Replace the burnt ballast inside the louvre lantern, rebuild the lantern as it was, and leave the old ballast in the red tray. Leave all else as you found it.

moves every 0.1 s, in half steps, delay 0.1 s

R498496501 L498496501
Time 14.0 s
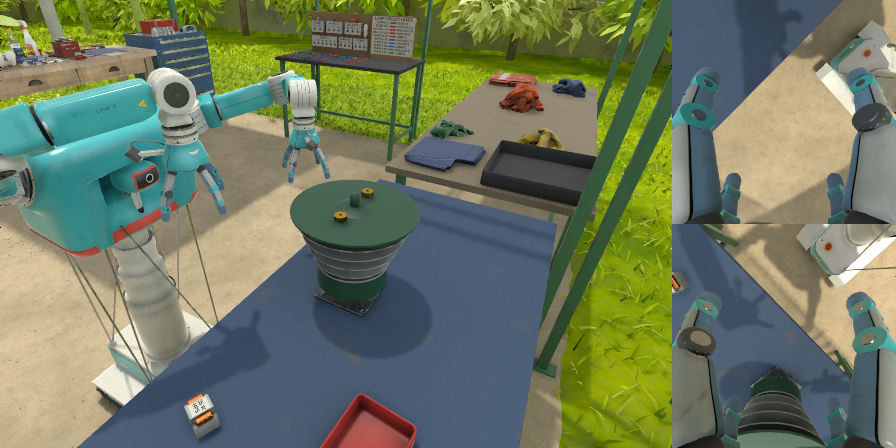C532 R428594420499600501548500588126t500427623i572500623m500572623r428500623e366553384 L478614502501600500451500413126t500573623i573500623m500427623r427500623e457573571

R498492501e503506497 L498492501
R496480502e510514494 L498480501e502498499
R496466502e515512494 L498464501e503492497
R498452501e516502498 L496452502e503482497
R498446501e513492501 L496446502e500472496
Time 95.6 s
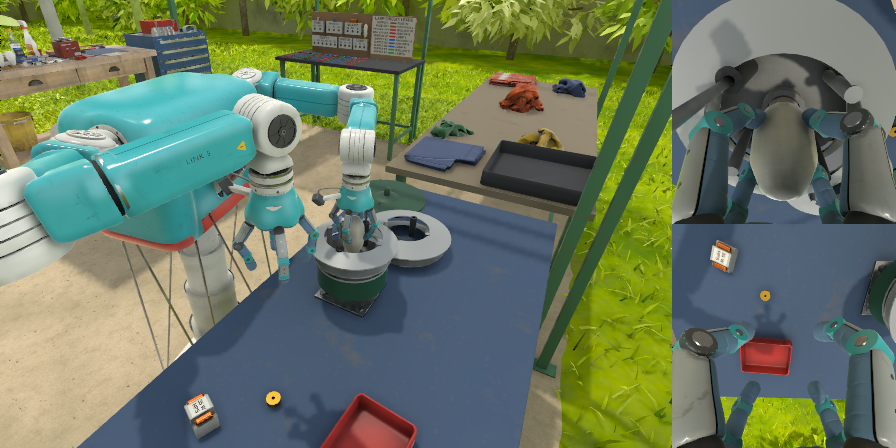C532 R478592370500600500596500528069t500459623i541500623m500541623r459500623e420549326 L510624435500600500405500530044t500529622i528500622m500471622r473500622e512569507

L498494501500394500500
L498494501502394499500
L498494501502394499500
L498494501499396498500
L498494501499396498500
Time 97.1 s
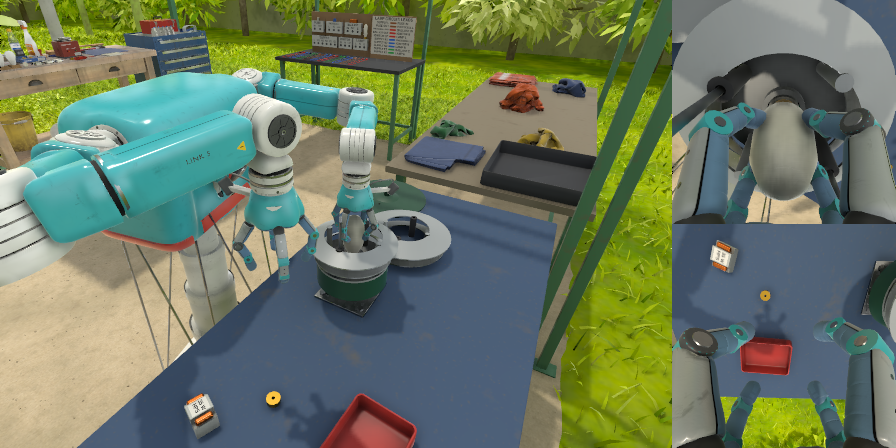C532 R478592370500600500596500528069t500459623i541500623m500541623r459500623e420549326 L510623435500600499589499454044t500529622i528500622m500471622r473500622e512571508

L498494501500396500500
L498494501501396502500
L498494501501394502500
L496494501500402500500
L496494499500438500500
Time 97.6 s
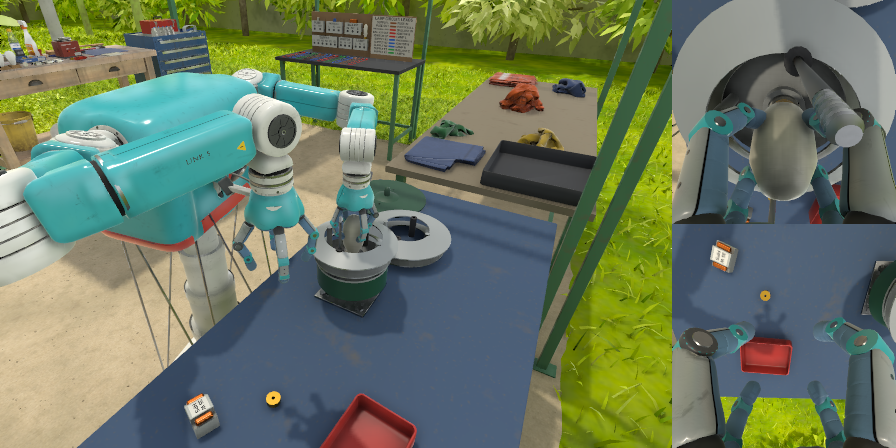C532 R478592370500600500596500528069t500459623i541500623m500541623r459500623e420549326 L510623435500600499587500549044t500529622i528500622m500471622r473500622e512572507

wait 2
L498494501500500500500
Lt500476489i469501484m501532484r530501484
Lt500492497i488500496m500512496r511500496
L498492501t500501500i501500500m500499500r499500500
L498490501t500502500i502500500m500498500r498500500
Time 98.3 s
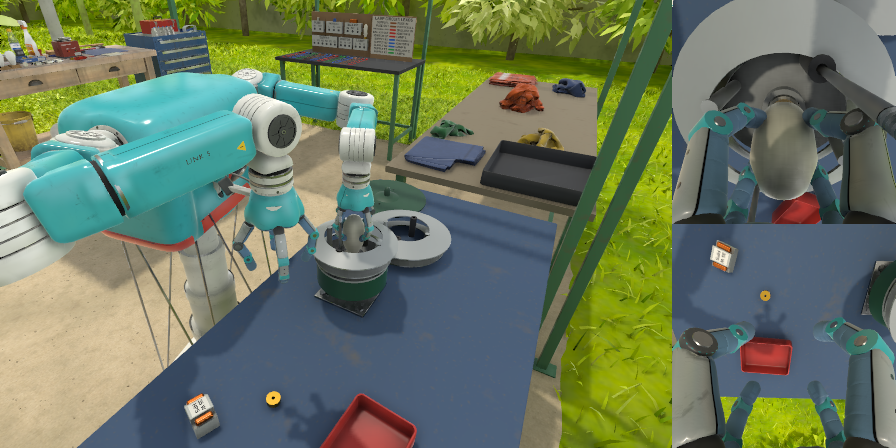C532 R477592370500600500596500528069t500459623i541500623m500541623r459500623e420549326 L510623435500600500577500564046t500530622i528500622m500471622r472500622e512573507

L498484501t500502500i502500500m500497500r498500500
L498472501500502500500t500503500i503500500m500497500r497500500
L498460501500506500500t500507500i508500500m500493500r491500500
L499450503500516500500m500493501r492500501
L499448503500530500500t500504501i506500501r493500501
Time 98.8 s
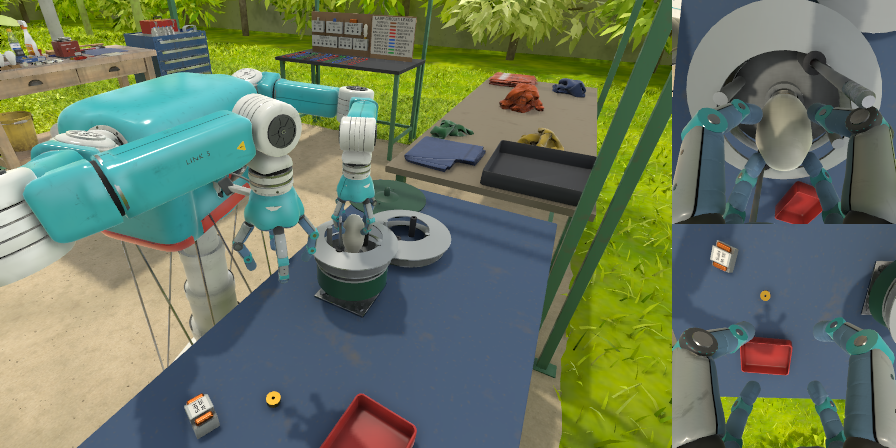C532 R477592370500600500596500528069t500459623i541500623m500541623r459500623e420549326 L510616434500600499580500561059t500537622i535500622m500465622r466500622e512570507

L499462503500562500500
L498478501500594500500
L498490501500608500500m500499500
L498494501500612500500
L498496501500612500500
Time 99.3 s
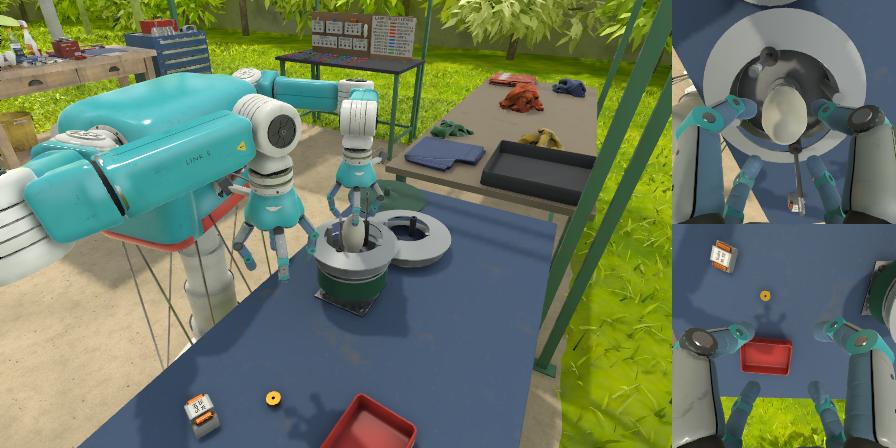C532 R477592370500600500596500528069t500459623i541500623m500541623r459500623e420549326 L510609435500600500599500490065t500539623i539500623m500461623r461500623e512565507

L498498501500612500500e499508498
L498498501500612500500
L498498501498612501500
L498498501498612501500
L498498501500612500500
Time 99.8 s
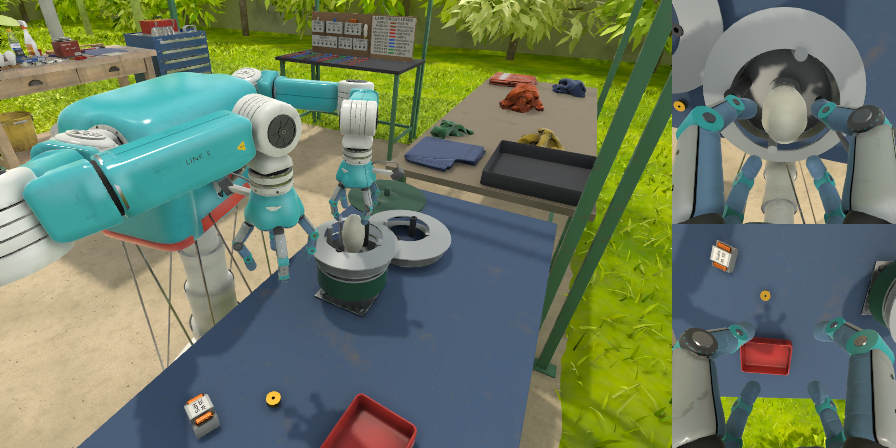C532 R477592370500600500596500528069t500459623i541500623m500541623r459500623e420549326 L510609435500600500540500408065t500539623i539500623m500461623r461500623e512565507

L498498501500612500500
L498496501500612500500
L500496500500610500500
L498496501498612501500
L498498501498612501500
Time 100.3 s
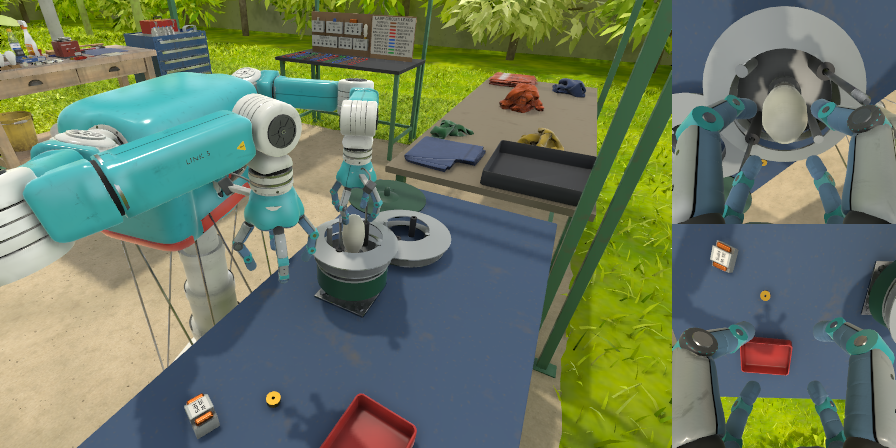C532 R477592370500600500596500528069t500459623i541500623m500541623r459500623e420549326 L511609435500600500440500420065t500539623i539500623m500461623r461500623e512564507

L498498501500612500500
L498498501500612500500
L498496501500612500500
L498496501500612500500
L498496501500610500500
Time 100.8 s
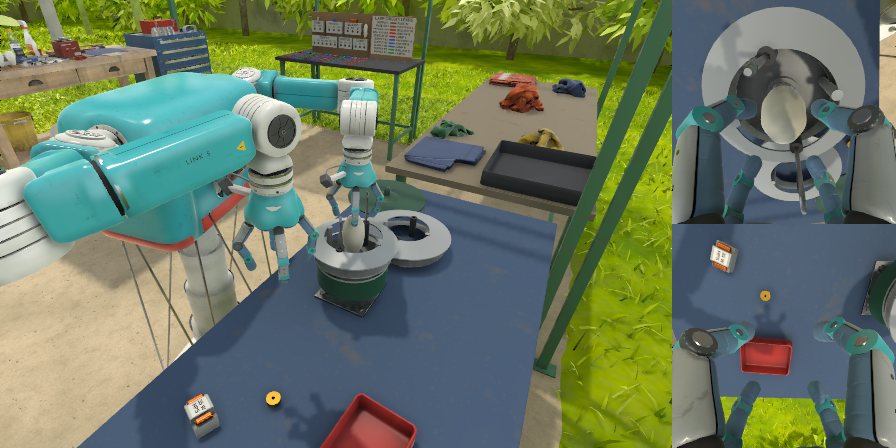C532 R477592370500600500596500528069t500459623i541500623m500541623r459500623e420549326 L510609435500600500401500514065t500539623i539500623m500461623r461500623e512564507

L498498501500612500500
L498500501498614501500
L498502501498612501500
L498510501500606500500
L498526501502578499500
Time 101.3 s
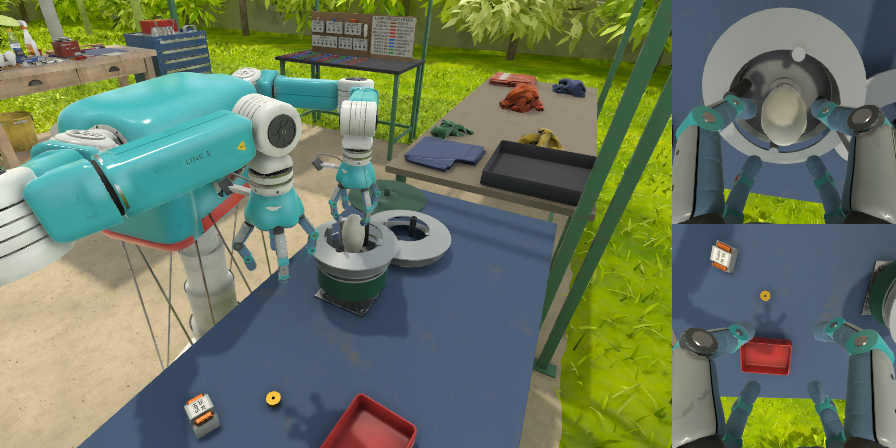C532 R477592370500600500596500528069t500459623i541500623m500541623r459500623e420549326 L510610435500600499463501593065t500539623i539500623m500461623r461500623e512564507

L498538501500544500500
L498542501500520500500
L498542501500508500500
L498530501500504500500
L498516501
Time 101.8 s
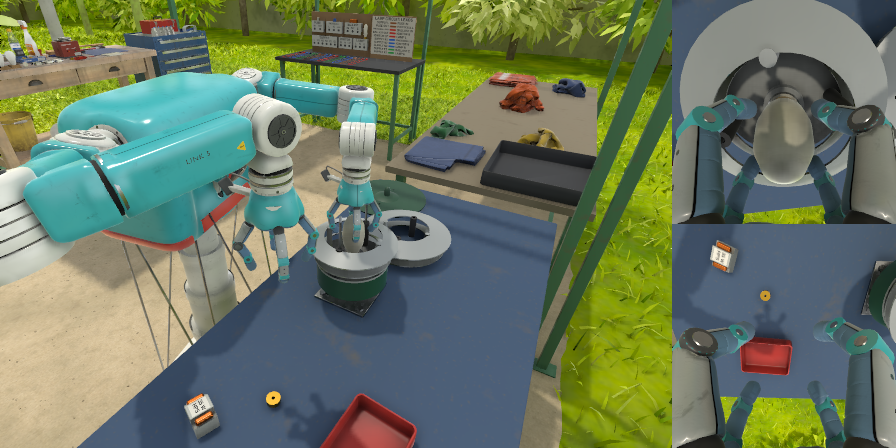C532 R477592370500600500596500528069t500459623i541500623m500541623r459500623e420549326 L510621435500600500494500600065t500539623i539500623m500461623r461500623e512569507

L498506501
hold
hold
hold
L500496500500496500500t500491500i491500500m500508500r508500500e499506498
L500496500500492500500t500496499i495500499m500505499r505500499e499506498
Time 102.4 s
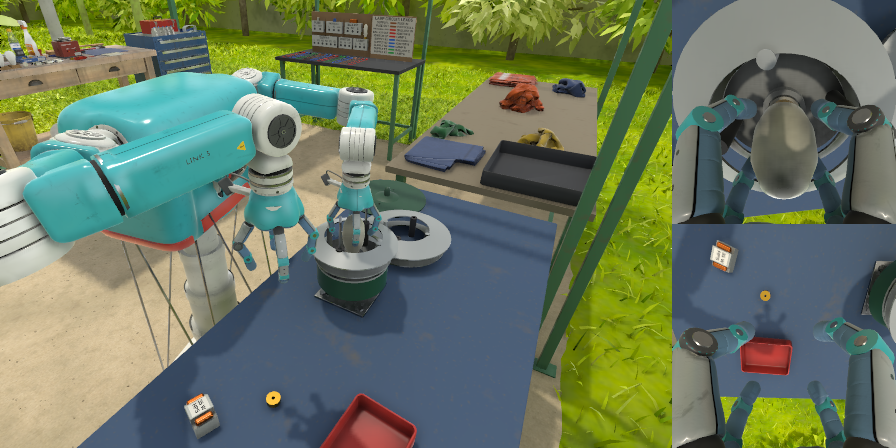C532 R477592370500600500596500528069t500459623i541500623m500541623r459500623e420549326 L510623435500600500494500600065t500539623i539500623m500461623r461500623e512571507

L498498501500490500500t500485496i479500494m500522494r522500494e499506498
L498498501500490500500t500495500i495500500m500505500r505500500
L498498501500488500500t500501501i500500501m500499501r499500501
L498496501499478498500t500488496i481500493m500517494r518500494
L498498501499444498500t500475489i464500481m500535482r535500482
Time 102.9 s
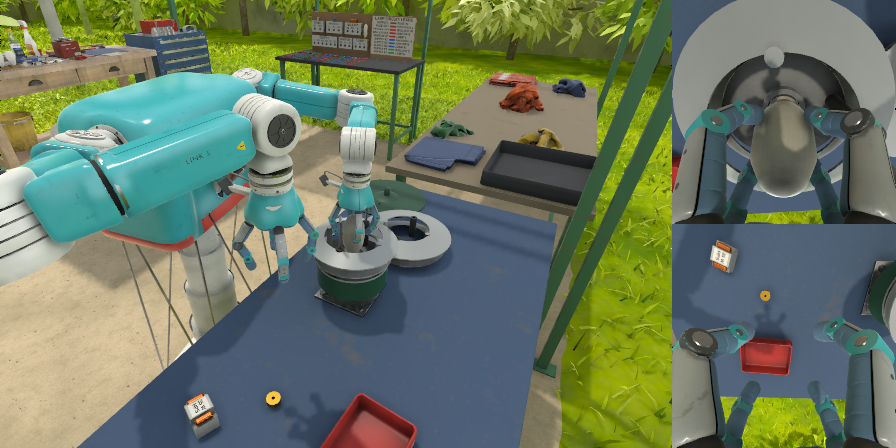C532 R477592370500600500596500528069t500459623i541500623m500541623r459500623e420549326 L510622435500600500482500598049t500532623i532500623m500469623r469500623e512572507

L498498501500412500500t500469483i457500472m500541473r542500472
L498496501500398500500r541500473
L498496501500394500500m500539474
L498496501500394500500
L498496501500394500500
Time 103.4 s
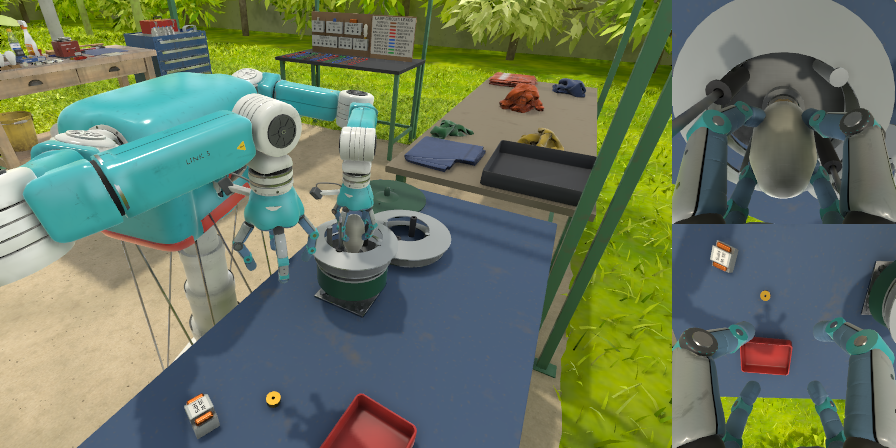C532 R477592370500600500596500528069t500459623i541500623m500541623r459500623e420549326 L510623435500600500414500551044t500529622i530500622m500472622r471500622e512572507

L498496501502396499500e498512501
L498496501502394499500
L498496501499392498500
L498496501499394498500
L500496500502394499500
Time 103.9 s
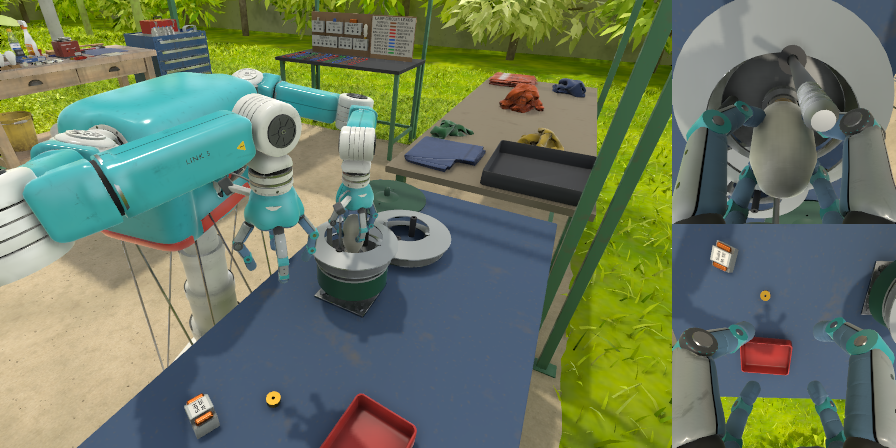C532 R477592370500600500596500528069t500459623i541500623m500541623r459500623e420549326 L510622435500600499410500456044t500529622i530500622m500472622r471500622e512575507

L500496500502396499500
L500496500500394500500
L501496502500394500500e498514501
L501496502502394499500
L499496503502394499500
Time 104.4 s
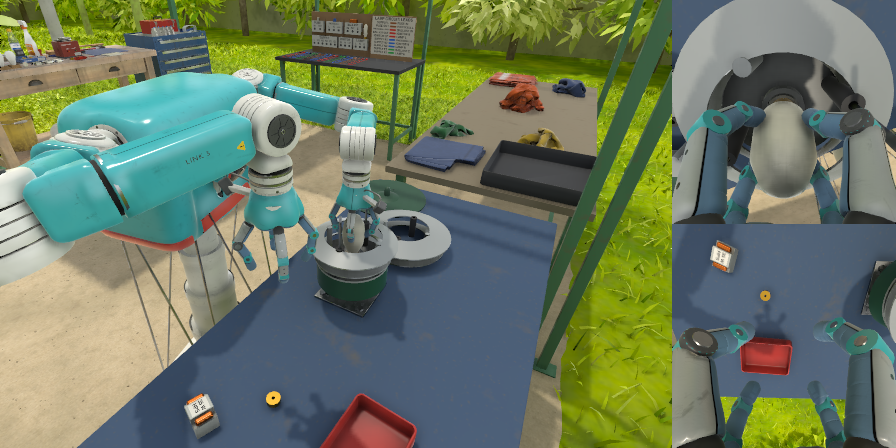C532 R477592370500600500596500528069t500459623i541500623m500541623r459500623e420549326 L510622435500600499488499401044t500529622i530500622m500472622r471500622e512577507

L499496503502394499500
L499496503502394499500
L499496503502394499500
L499496503500394500500e501496504
L499496503500394500500
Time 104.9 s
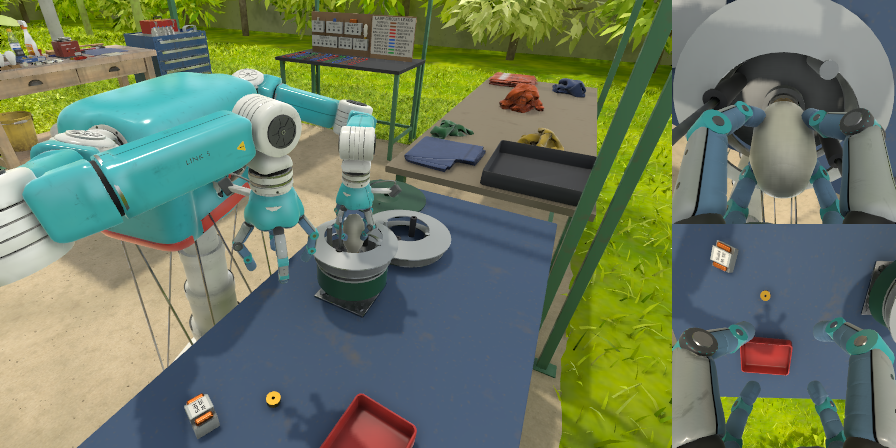C532 R477592370500600500596500528069t500459623i541500623m500541623r459500623e420549326 L510622434500600500577499436044t500529622i530500622m500472622r471500622e511579507

L499496503502392499500
L499496503501394502500
L499496503500394500500
L499496503500394500500e503490501
L499496503500402500500
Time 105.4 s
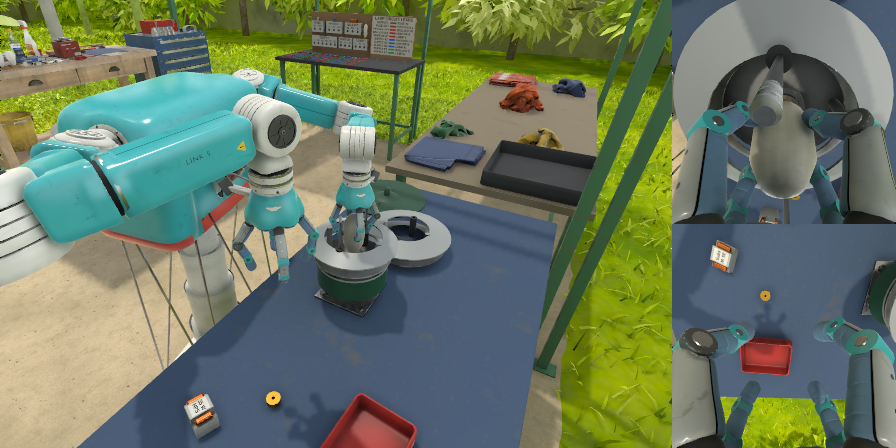C532 R477592370500600500596500528069t500459623i541500623m500541623r459500623e420549326 L511622434501600499595500531044t500529622i530500622m500472622r471500622e511580507

L496496501500438500500
hold
L498496501501496502500
hold
hold
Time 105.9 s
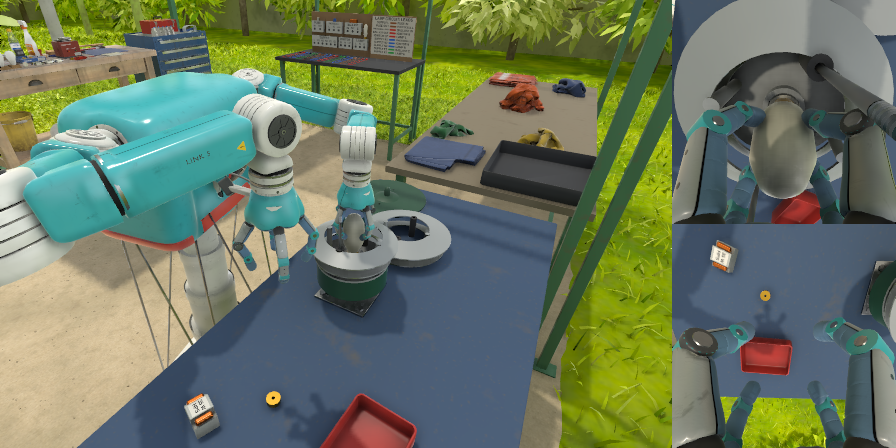C532 R477592370500600500596500528069t500459623i541500623m500541623r459500623e420549326 L511622435500600500577500564044t500529622i530500622m500472622r471500622e511578507

Lt500478490i466500482m501532483r533500483
L496494501t500492497i487500496m500512496r512500496
L496492501t500501500i501500500m500499500r499500500
L499486503t500502500i502500500m500498500r498500500
L499472503500502500500t500502500i503500500m500497500r498500500
L498460501500506500500t500503500i503500500m500497500r497500500
L498452501500516500500t500506500i506500500m500493500r493500500e504460501
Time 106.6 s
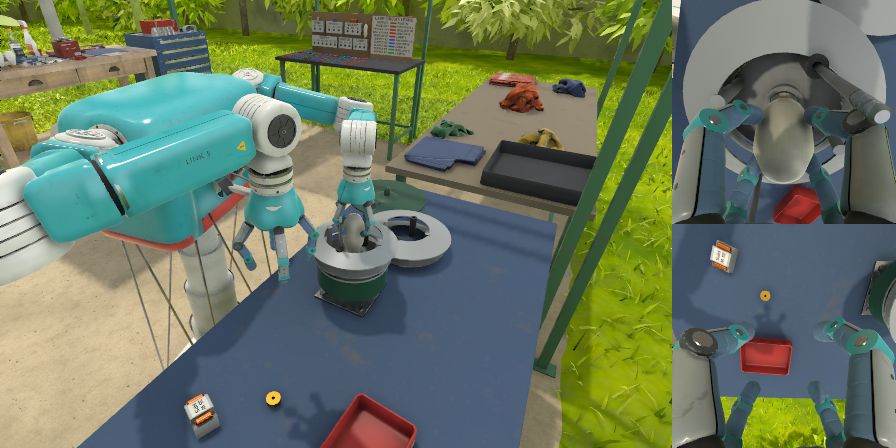C532 R477592370500600500596500528069t500459623i541500623m500541623r459500623e420549326 L510618435500600500578500563050t500532622i533500623m500469622r468500622e511577507

L498452501500530500500t500506501i506500501m500493501e506446504
L498462501500564500500t500505501r495500501
L498480501500598500500
L500490500500612500500m500498500
L500496500498616501500r499500500
